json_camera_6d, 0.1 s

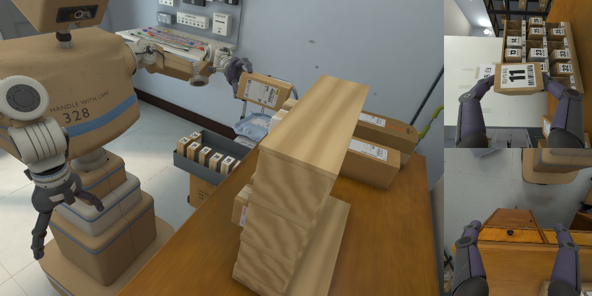R -333 177 583, -9 81 58, 50 -47 73, 126, tips 0 -74 146, 0 74 147. L 74 -194 797, 30 58 -76, -15 82 56, 69, tips 0 44 146, 0 -42 146. Base. Camera 915, 8 -81 -58
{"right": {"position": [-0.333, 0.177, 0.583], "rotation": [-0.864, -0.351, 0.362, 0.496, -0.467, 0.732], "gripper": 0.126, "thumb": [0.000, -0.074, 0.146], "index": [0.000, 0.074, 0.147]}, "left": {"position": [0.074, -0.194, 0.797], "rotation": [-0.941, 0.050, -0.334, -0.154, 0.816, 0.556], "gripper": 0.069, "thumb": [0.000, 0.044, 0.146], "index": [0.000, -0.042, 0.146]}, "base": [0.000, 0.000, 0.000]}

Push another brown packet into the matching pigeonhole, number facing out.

{"right": {"position": [-0.333, 0.177, 0.582], "rotation": [-0.864, -0.350, 0.362, 0.497, -0.469, 0.730], "gripper": 0.126, "thumb": [0.000, -0.074, 0.146], "index": [0.000, 0.074, 0.147]}, "left": {"position": [0.071, -0.201, 0.765], "rotation": [-0.962, 0.085, -0.258, -0.085, 0.810, 0.580], "gripper": 0.054, "thumb": [0.000, 0.010, 0.137], "index": [0.000, 0.007, 0.129]}, "base": [0.000, 0.000, 0.000]}
